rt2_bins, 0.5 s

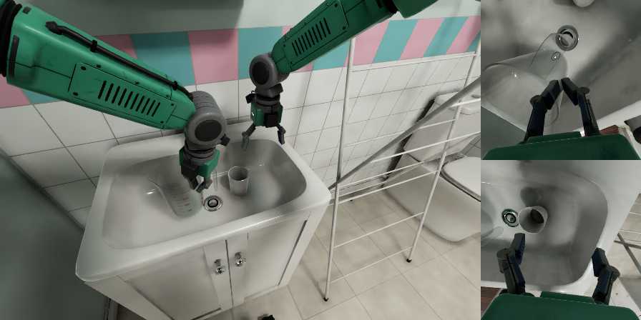R 562 -209 187, 0 0 -100, 0 -100 0, 104. L 474 2 156, 14 17 -97, -60 -77 -23, 6. Base. Head -15 41. Camera 126 -24 542, 72 -19 -67, -25 -97 0

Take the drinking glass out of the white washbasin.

0 128 133 124 128 128 128 26 121 145 215 128 128 128 255 128 128 128 128 128
